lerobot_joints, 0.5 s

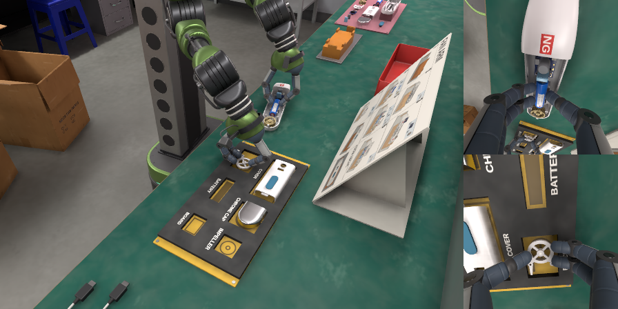R joints 48 4 94 28 -69 133, 425 -532 12, 0 0 -100, -100 8 0, 26, tips 0 -21 129, 12 22 131, -12 22 131. L joints -57 22 74 -26 -70 -104, 413 -274 41, -8 -30 -95, 98 15 -12, 14, tips 0 16 145, 12 -15 147, -12 -15 146. Torso joints 609. Base. Camera 676 -1121 603, -33 68 -66, 90 43 0
{"right_j1.pos": 48.0, "right_j2.pos": 4.0, "right_j3.pos": 93.6, "right_j4.pos": 28.3, "right_j5.pos": -68.5, "right_j6.pos": 133.1, "right_grip.pos": 21, "right_thumb_x.pos": 0.0, "right_thumb_y.pos": -21.0, "right_thumb_z.pos": 129.0, "right_index_x.pos": 11.5, "right_index_y.pos": 22.1, "right_index_z.pos": 131.4, "right_middle_x.pos": -11.5, "right_middle_y.pos": 21.9, "right_middle_z.pos": 131.1, "left_j1.pos": -57.5, "left_j2.pos": 21.8, "left_j3.pos": 74.0, "left_j4.pos": -26.0, "left_j5.pos": -70.3, "left_j6.pos": -103.7, "left_grip.pos": 11, "left_thumb_x.pos": 0.0, "left_thumb_y.pos": 16.1, "left_thumb_z.pos": 145.5, "left_index_x.pos": 11.5, "left_index_y.pos": -15.4, "left_index_z.pos": 147.1, "left_middle_x.pos": -11.5, "left_middle_y.pos": -14.7, "left_middle_z.pos": 146.2, "t1.pos": 608.6, "forward.pos": 0.0, "left.pos": 0.0, "turn_left.pos": 0.0}

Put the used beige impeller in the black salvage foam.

{"right_j1.pos": 48.0, "right_j2.pos": 4.0, "right_j3.pos": 93.6, "right_j4.pos": 28.3, "right_j5.pos": -68.5, "right_j6.pos": 133.1, "right_grip.pos": 29, "right_thumb_x.pos": 0.0, "right_thumb_y.pos": -27.5, "right_thumb_z.pos": 129.0, "right_index_x.pos": 11.5, "right_index_y.pos": 26.4, "right_index_z.pos": 130.4, "right_middle_x.pos": -11.5, "right_middle_y.pos": 26.6, "right_middle_z.pos": 131.1, "left_j1.pos": -57.5, "left_j2.pos": 21.8, "left_j3.pos": 74.0, "left_j4.pos": -26.0, "left_j5.pos": -70.3, "left_j6.pos": -103.7, "left_grip.pos": 11, "left_thumb_x.pos": 0.0, "left_thumb_y.pos": 15.8, "left_thumb_z.pos": 145.7, "left_index_x.pos": 11.5, "left_index_y.pos": -15.1, "left_index_z.pos": 146.0, "left_middle_x.pos": -11.5, "left_middle_y.pos": -14.1, "left_middle_z.pos": 146.7, "t1.pos": 608.6, "forward.pos": 0.1, "left.pos": 0.0, "turn_left.pos": 0.0}
